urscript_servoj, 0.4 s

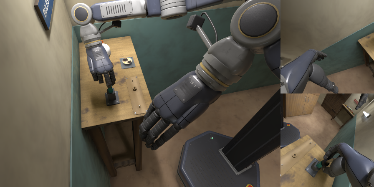R joints 44 67 -58 31 87 -97 -107, 545 -373 116, 0 0 -100, 0 100 0, 20, tips 15 29 125, 24 64 126, 7 65 125, -10 40 66, -21 39 59. L joints 6 82 -78 93 45 -98 79, 492 -50 274, 0 0 -100, -100 0 0, 96, tips 15 12 123, 21 -106 124, 4 -106 125, -13 -107 122, -28 -104 102. Torso joints 691. Base. Camera 628 101 619, -26 -57 -78, -91 42 0
servoj([0.7612, 1.1747, -1.0149, 0.5427, 1.5231, -1.6894, -1.8665]) # right
rq_move(203) # right
set_thumb([0.015, 0.029, 0.125]) # right
set_index([0.024, 0.064, 0.126]) # right
set_middle([0.007, 0.065, 0.125]) # right
set_ring([-0.010, 0.040, 0.066]) # right
set_little([-0.021, 0.039, 0.059]) # right
servoj([0.0987, 1.4253, -1.3552, 1.6271, 0.7828, -1.7039, 1.3783]) # left
rq_move(0) # left
set_thumb([0.015, 0.012, 0.123]) # left
set_index([0.021, -0.106, 0.124]) # left
set_middle([0.004, -0.106, 0.125]) # left
set_ring([-0.013, -0.107, 0.122]) # left
set_little([-0.028, -0.104, 0.102]) # left
set_torso([0.691])
set_base([0.000, 0.000, 0.0000])

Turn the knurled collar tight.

servoj([1.0496, 0.9661, -1.0422, 1.0749, 1.3572, -1.3479, -1.0941]) # right
rq_move(248) # right
set_thumb([0.016, 0.039, 0.122]) # right
set_index([0.023, 0.059, 0.124]) # right
set_middle([0.006, 0.062, 0.125]) # right
set_ring([-0.010, 0.040, 0.064]) # right
set_little([-0.021, 0.039, 0.057]) # right
set_base([0.000, 0.000, 0.0001])
